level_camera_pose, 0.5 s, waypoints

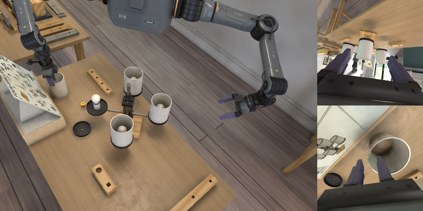R -493 994 921, 0 100 0, -16 0 99, 34. L 419 836 687, -78 62 7, -10 0 -100, 94. Base. Camera 1145, 10 77 63, 99 -12 0
R377748480500600500484500599034 L605709422422562507490500400094 B500500500

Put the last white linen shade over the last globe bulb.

R377755480500600500484500599034
